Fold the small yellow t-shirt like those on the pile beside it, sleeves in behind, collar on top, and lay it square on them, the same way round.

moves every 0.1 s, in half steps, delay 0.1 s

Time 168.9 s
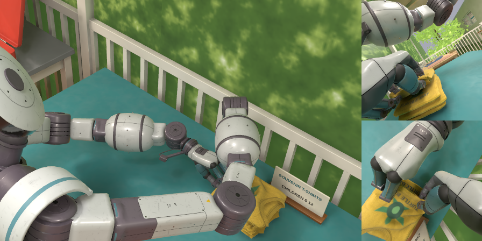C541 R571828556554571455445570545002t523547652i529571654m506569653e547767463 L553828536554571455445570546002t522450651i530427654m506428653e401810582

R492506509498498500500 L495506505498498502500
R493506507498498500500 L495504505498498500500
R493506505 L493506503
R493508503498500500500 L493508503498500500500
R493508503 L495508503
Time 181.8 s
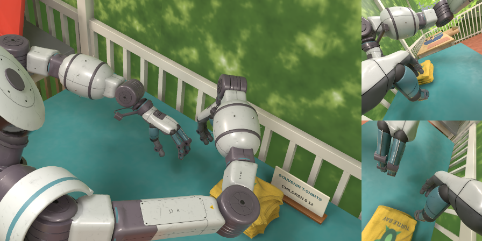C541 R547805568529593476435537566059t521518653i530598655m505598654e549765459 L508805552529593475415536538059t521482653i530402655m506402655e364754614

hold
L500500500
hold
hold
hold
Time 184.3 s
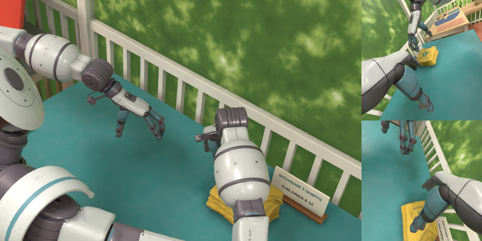C541 R543790530513599488480514597119t521486651i530628654m506630655e552762406 L478793562514599490402515512119t521514652i530370654m506369654e339736613

R506494444507522503500 L469490513503486507500
R508494445506522503500 L469490513503484507500
R510494445504524503500 L467492512503484507500
R511494443504524503500 L469492513503482505500
R513496441504524503500 L471492513503482505500e474488495
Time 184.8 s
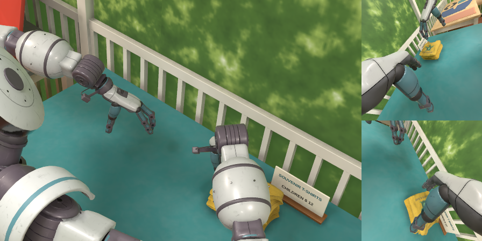C541 R545788515508599492502507600119t521486651i530628654m506630655e547756383 L469790566509599494400509498119t521514652i530370654m506369654e331733612

R515496440504522503500 L472492511501482504500e479488494
R519498441504522503500 L472492511503484505500e479486494
R521496441504522503500 L472494511503484505500e481494494
R521496443504522503500 L475494512503484505500e485490495
R520498445504522503500 L475496512501484504500e485494495
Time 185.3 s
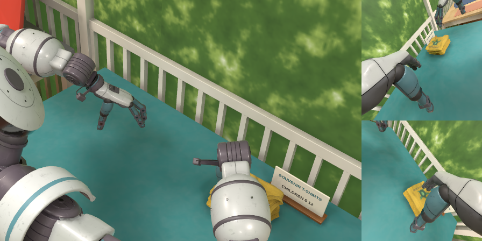C541 R549788500504600495522504597119t521486651i530628654m506630655e539747365 L462789569506600497402506483119t521514652i530370654m506369654e326731610

R522496445504520501500 L477492512501484504500
R520500445502520502500 L476498510501484504500
R522496445502520502500 L478494508503486505500
R524498448504518503500 L480496508503486505500
R523498451504518501500 L482496509501488504500
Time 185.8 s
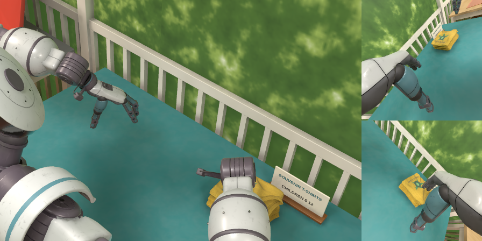C541 R555787486502600497539502592119t521486651i530628654m506630655e529737351 L456787571504600499405503470119t521514652i530370654m506369654e322730609

R523500453504516501500 L482498509501488504500
R521500455502516500500 L484498507501488504500
R520500457502514502500 L486498508502488502500
R517500463502514502500e474482477 L489500506502490502500
R516500466502512500500 L489500506502492502500
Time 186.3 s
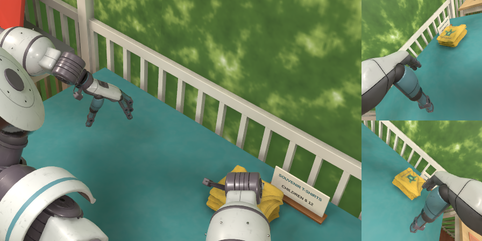C541 R560787476500600499550501587119t521486651i530628654m506630655e522730343 L452787573502600500408501461119t521514652i530370654m506369654e320729609

R512500480
R503502493500502500500 L498500502502498502500
hold
hold
L500500500
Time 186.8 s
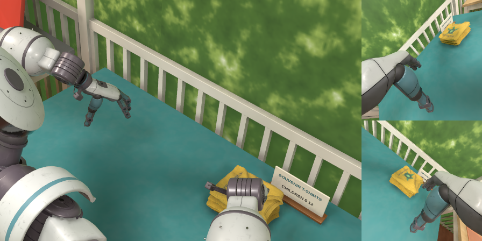C541 R562787473500600500554500584119t521486651i530628654m506630655e518728340 L451787574500600501409500458119t521514652i530370654m506369654e320729609

hold
hold
hold
hold
hold
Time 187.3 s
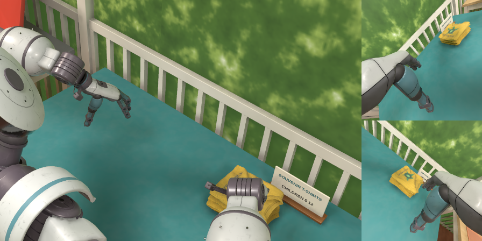C541 R562787473500600500554500584119t521486651i530628654m506630655e518728340 L451787574500600501409500458119t521514652i530370654m506369654e320729609

hold
hold
hold
hold
hold
